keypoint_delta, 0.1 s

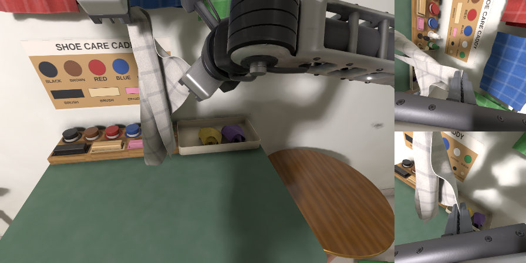R -1 144 369, -30 54 79, 63 -51 59, 2. L -119 34 370, -11 57 81, -7 -82 57, 2. Base. Head -10 37. Camera 1265, 0 60 80, 100 0 0

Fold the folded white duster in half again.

R515492500504509494506502500 L508502496500500501500507495 B500500500
